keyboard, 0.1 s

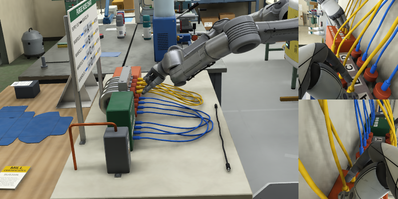R -39 674 1871, -78 63 5, -3 4 -100, 11, tips 15 31 134, 16 69 135, 7 47 72, -11 44 66. L -49 573 1546, -71 70 0, -4 -4 -100, 12, tips 15 -30 134, 17 -69 135, 7 -48 71, -11 -45 65. Base. Camera 724, -2 37 93, 100 5 0

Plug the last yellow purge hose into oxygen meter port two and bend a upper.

R> d2 x7 thumb 0 3 0 index 0 -2 0 middle 0 0 1 ring 0 0 1 L> d1 x7 thumb 0 -2 0 index 0 2 0 middle 0 1 3 ring 0 1 2
